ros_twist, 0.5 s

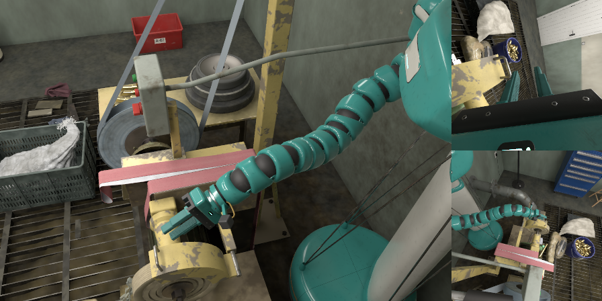R 498 584 956, 50 76 -42, 30 30 90, 29. Camera 159 936 1755, 33 -60 -73, -87 -50 2

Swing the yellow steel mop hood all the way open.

twist: {linear: {x: 0.001, y: -0.001, z: -0.089}, angular: {x: 0.00, y: 0.00, z: 0.00}}
gripper: {position: 0.029}
